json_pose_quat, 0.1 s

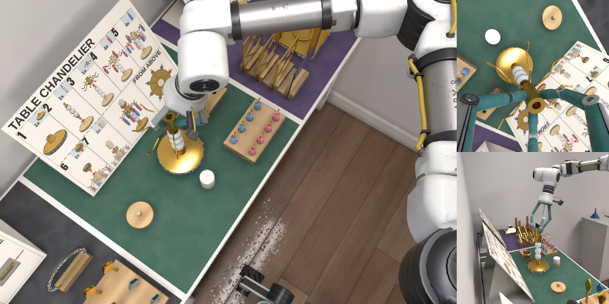R 543 -302 232, 32 8 -95, 93 19 33, 22, tips 0 -17 198, 16 9 199, -15 9 199. Base. Camera 227 -51 1078, 19 -28 -94, -84 -54 -1
{"arm": {"position": [0.543, -0.302, 0.232], "rotation": [0.100, 0.622, 0.765, 0.131], "gripper": 0.022, "thumb": [0.000, -0.017, 0.198], "index": [0.016, 0.009, 0.199], "middle": [-0.015, 0.009, 0.199]}, "base": [0.000, 0.000, 0.000]}

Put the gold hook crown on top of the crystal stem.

{"arm": {"position": [0.543, -0.301, 0.226], "gripper": 0.007, "thumb": [0.000, 0.000, 0.192], "index": [-0.010, -0.004, 0.188], "middle": [0.012, -0.004, 0.188]}}
